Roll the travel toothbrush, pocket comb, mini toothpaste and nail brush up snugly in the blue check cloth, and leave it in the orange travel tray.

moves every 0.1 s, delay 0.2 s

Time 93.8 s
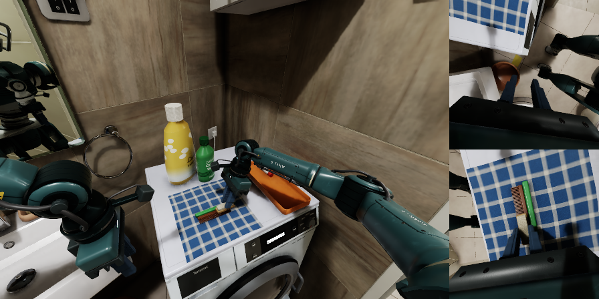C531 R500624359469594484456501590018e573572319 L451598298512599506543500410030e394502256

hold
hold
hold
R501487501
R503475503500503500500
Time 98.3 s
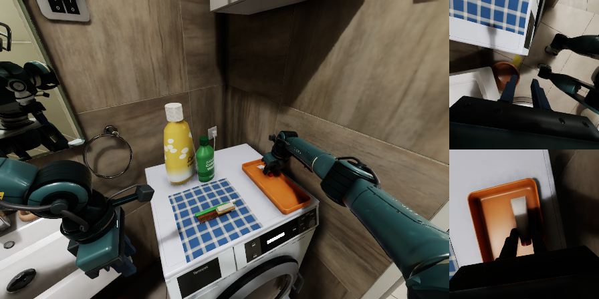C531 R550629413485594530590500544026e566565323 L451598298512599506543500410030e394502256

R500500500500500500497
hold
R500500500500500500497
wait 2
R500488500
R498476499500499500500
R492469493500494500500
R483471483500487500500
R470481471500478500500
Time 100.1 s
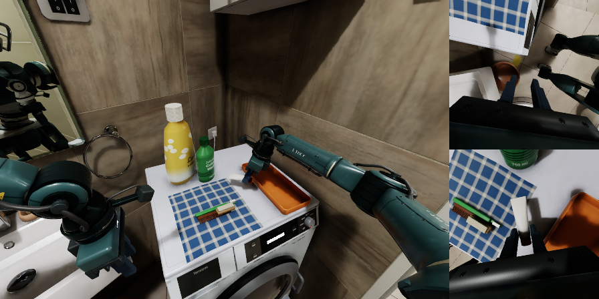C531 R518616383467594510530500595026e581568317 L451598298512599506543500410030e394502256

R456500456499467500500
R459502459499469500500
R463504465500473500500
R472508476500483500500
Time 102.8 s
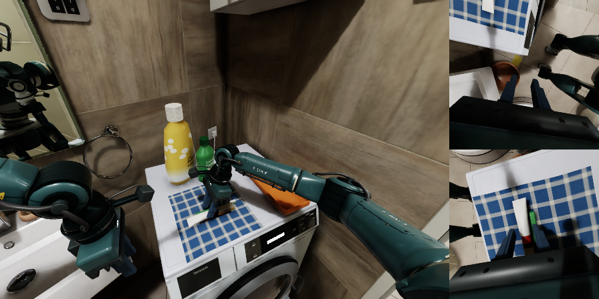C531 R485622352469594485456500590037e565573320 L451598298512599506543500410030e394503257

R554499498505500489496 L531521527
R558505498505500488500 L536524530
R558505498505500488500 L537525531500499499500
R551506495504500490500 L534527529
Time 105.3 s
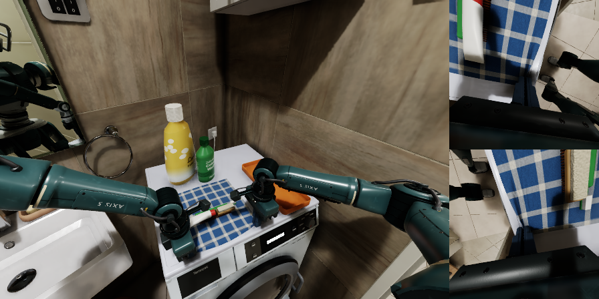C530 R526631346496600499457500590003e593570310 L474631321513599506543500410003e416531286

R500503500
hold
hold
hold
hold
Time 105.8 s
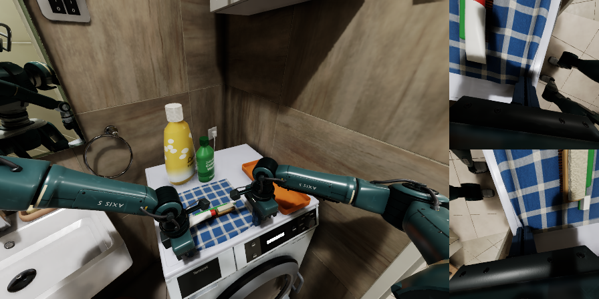C530 R526631347496600498457500590003e593570311 L474631322513599506543500410003e416532286

hold
R502497496 L501497496
R505492490498499499500 L504491490498501500500
R510491480495499497500 L510491481495501498500
R513495473492500496500 L513495472492501496500
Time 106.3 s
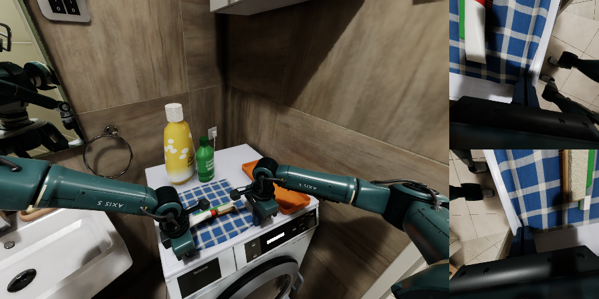C530 R526631346497600498457500590003e593570310 L474631321513599506543500410003e416531286

R513498473492500496500 L513498473492501496500
R510497480494500497500 L510497480494501497500
R503490493 L503490493496501498500
R497481506498500500500 L497481506
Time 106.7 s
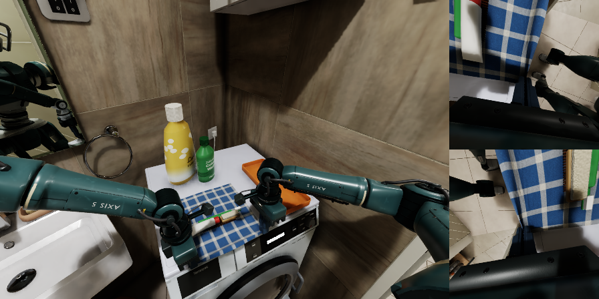C530 R531628336501599489457510590003e597568308 L479628311517598497542490410003e415530285

R490474520 L490474520500500500500
R486472528 L486472528
R483476535 L483476535
R482485538499500499500 L482485538499500500500
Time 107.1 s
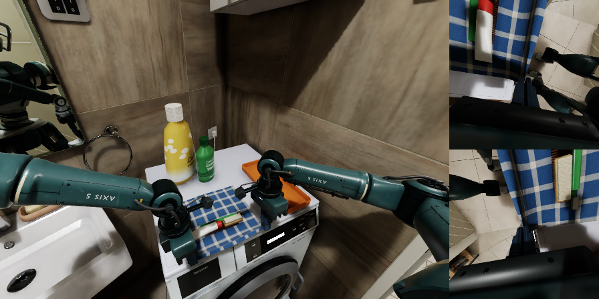C530 R530621338502599486457514589003e595566310 L478621313519598493541486410003e412529284

R482499537496499498500 L483499537496501498500
R484511533494499497500 L485512533494501497500
R488521524494500496500 L488522524493501497500
R493526515495500497500 L493525516494501497500
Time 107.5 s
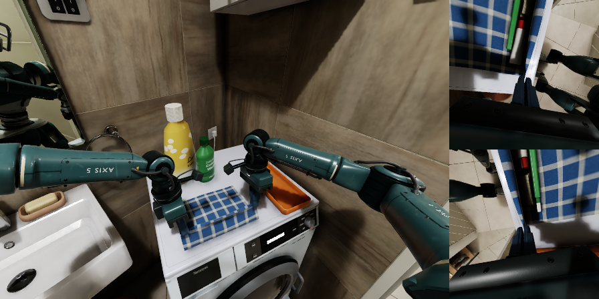C530 R523615353504598483457517589003e581564318 L470614328520598491540483410003e411532284

R497525506497500498500 L497524507
R500521501 L499520502499500500500
R500512500 L500512500
hold
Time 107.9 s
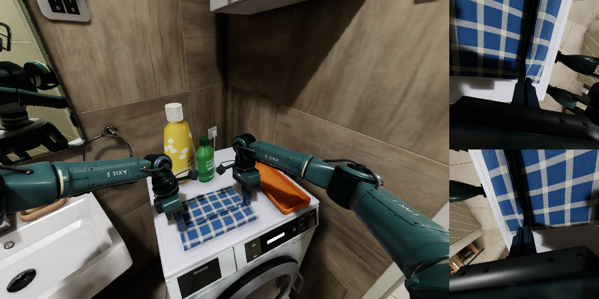C531 R519625360508596475458526587003e568567322 L467624335524596482538474411003e416544287

L500500500501500500500
hold
hold
hold
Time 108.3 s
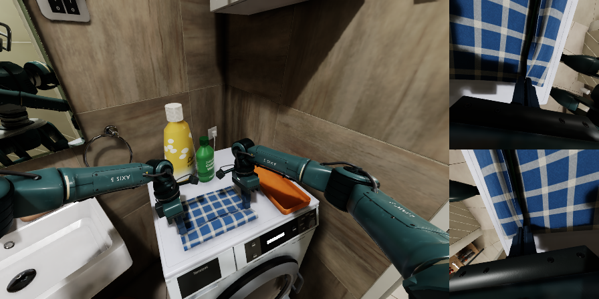C531 R519628360508596475458526587003e568568321 L467627335523596482538474411003e416546287

R500500500500500501511 L500500500500500500511
hold
R500500500500500500500
hold
R499500501 L499500501
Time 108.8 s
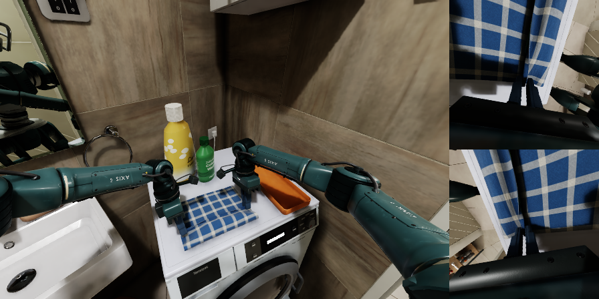C531 R519628361508597475458526587013e568568321 L467627335523596483538474411014e416546287

R497501507 L496500508
R493499515501500500511 L493499515500500500511
R490492520504500502500 L491493520504499502500
R489485523508500504516 L489485523508498504516e504485501
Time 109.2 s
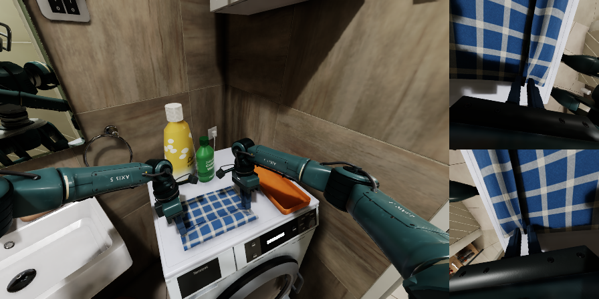C530 R519628362508597475458526587014e566568322 L466627337523596483538475411014e417546287

R487483527511500505500 L487483527511498505500
R485487532511501505500 L485487532511499505500
R482493538510501505500 L482493538510499505500
R481499539509500505500 L481499539509498505500
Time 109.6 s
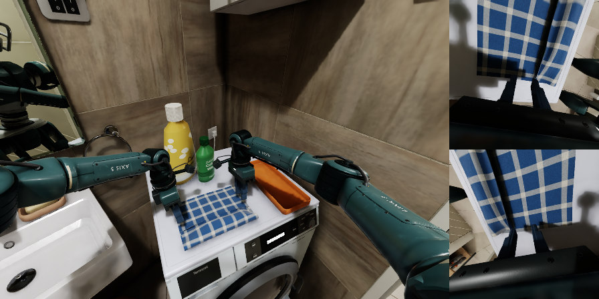C530 R514622372503599485457515589030e561564324 L462622347519598492541485410030e419542288

R485504531506500503500 L485505530506499503500
R490508519503500501500 L491507519503500501500
R495506510502500500500 L496506510
R498503504 L498503504
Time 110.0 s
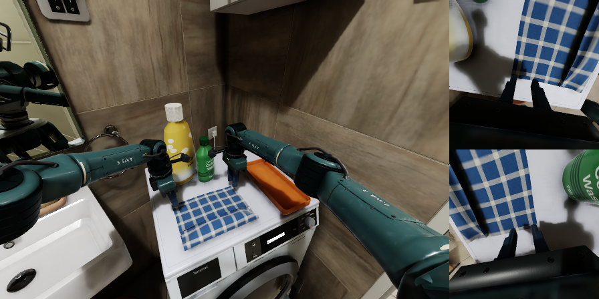C531 R507621387497600497457502590030e548561325 L454621361513599505543499410030e426546290

L500501502
hold
hold
hold
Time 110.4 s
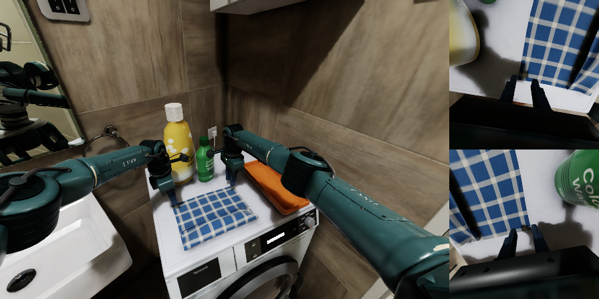C531 R506623389497600498457500590030e542560324 L453623364513599506543500410030e429549291

R501510503 L500509501
R501519505 L501517503
R500522503 L501522503
R500519501500500500491e471500493 L500519501500500500491
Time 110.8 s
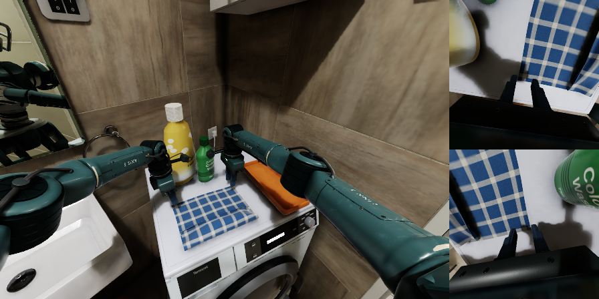C530 R506624390497600499457500590030e541560324 L453624365513599506543500410030e430550291

R501512499e489503496 L501512498
R501503498501500500485e516508503 L501504497500500500485
R503504497e528509505 L502502497
R503504497500500500494e522507503 L502502497500500501494
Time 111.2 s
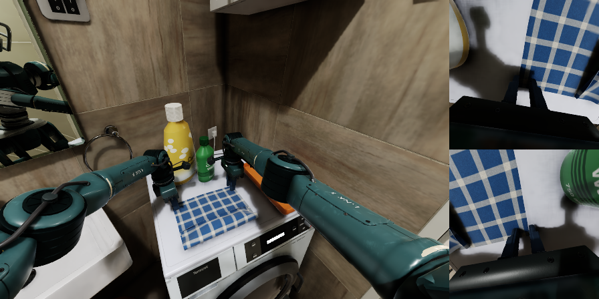C530 R506632390497600498457500590021e532561322 L454631365513599506543500410021e435556291

R503504496499500500495 L502502496500500500495
R503504496 L501502496
hold
hold
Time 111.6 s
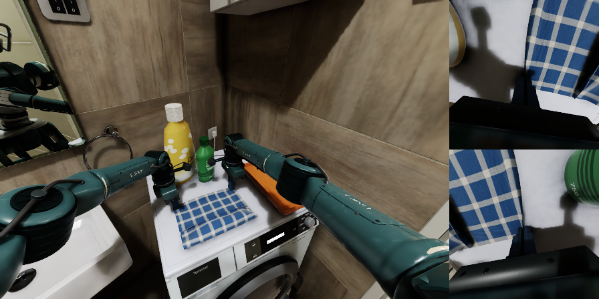C530 R507632389497600499457500590003e541564324 L454631364513599506543500410003e432554291

hold
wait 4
R502492498 L501491499
R503479495 L502478496
R506466490 L505466491
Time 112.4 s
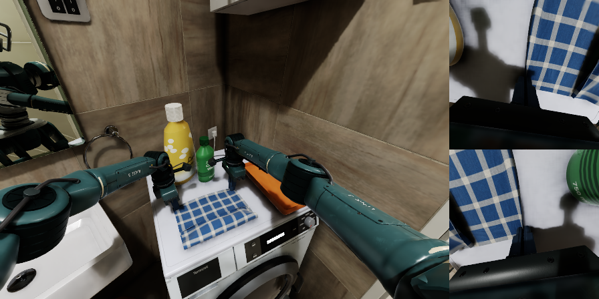C530 R507632389496600498457500590003e543564324 L455631363513599506543500410003e430554291

R509460482 L509461482
R513459473 L513459473
R517461465 L516461465500500500500e477455488
R521468458500500499500 L519468458
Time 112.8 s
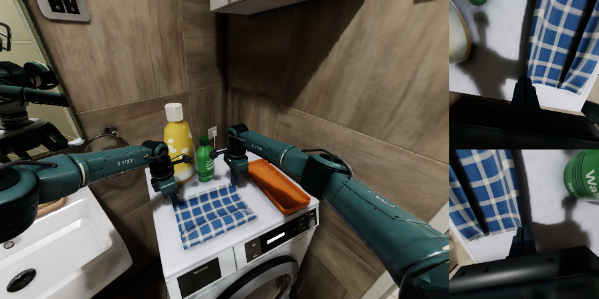C531 R509619384496600498457500590003e556561325 L457619359513599506543500410003e423542289

R524477453 L522477453
R524491450 L523491450
R524503450 L524503450
R523516453 L522516453
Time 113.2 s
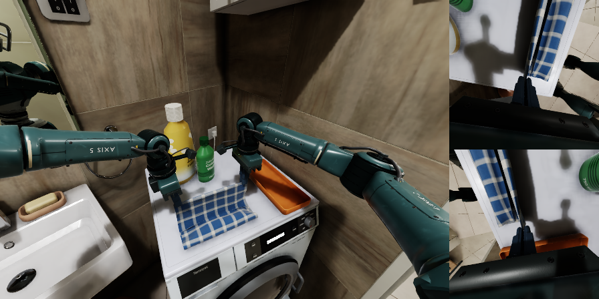C530 R517606367497600499457499590003e577559321 L465605342513599507543500410003e414525283

R521526458 L520525458
R517533465 L517532466e511501505
R513536473 L513535474
R506533489 L505533489
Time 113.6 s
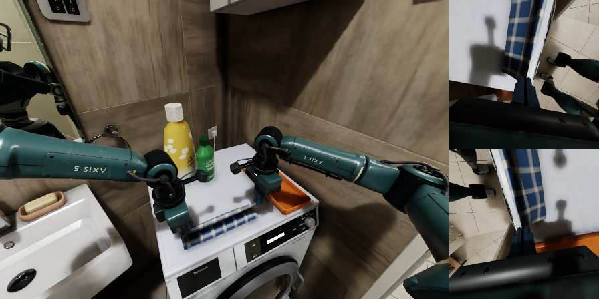C530 R527611347497600499457499590003e594562312 L474610322513599506543500410003e413520281

R498528503 L498528503
R494524511 L494524511
R494519513 L494519512
R497511508 L496510508
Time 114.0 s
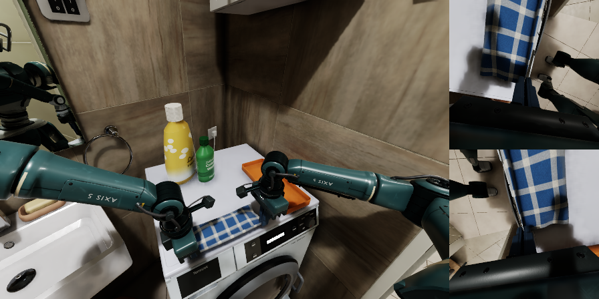C530 R530624341497600498457500590003e598566308 L477624316513599506543500410003e417524284

L498503503
R500500501
hold
hold
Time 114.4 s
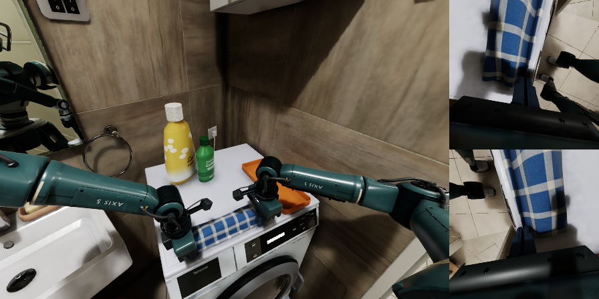C531 R528629344497600498457500590003e595568309 L475629319513599506543500410003e417529285

hold
R500500500500500500511 L500500500500500500511
hold
hold
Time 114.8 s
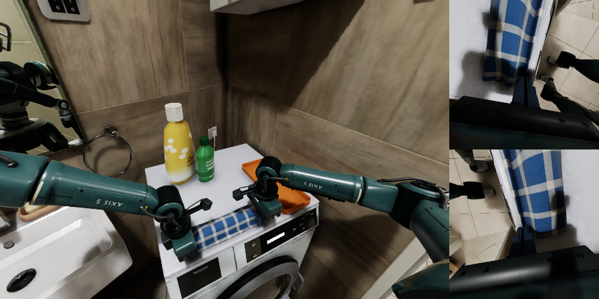C531 R528629345497600498457500590003e595568309 L475629319513599506543500410003e417529286

hold
R500498499 L500498500
R501488498 L501488498
R500478497500500500509 L501478496
